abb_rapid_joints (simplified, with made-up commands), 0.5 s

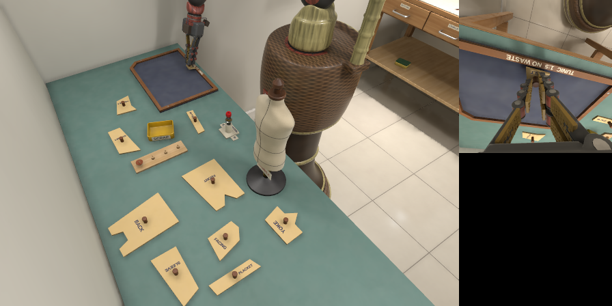R joints 59 21 51 83 41 28 -119, 377 -413 56, 28 12 -95, -39 92 0, 12. Torso joints 332. Base. Camera 783 824 852, -29 -59 -75, -89 45 -1
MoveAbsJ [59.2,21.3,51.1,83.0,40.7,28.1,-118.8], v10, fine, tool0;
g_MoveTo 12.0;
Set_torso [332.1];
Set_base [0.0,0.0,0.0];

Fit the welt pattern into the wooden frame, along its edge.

MoveAbsJ [59.4,21.7,50.9,82.5,40.5,28.9,-119.1], v10, fine, tool0;
g_MoveTo 6.5;
Set_base [0.1,0.0,0.0];
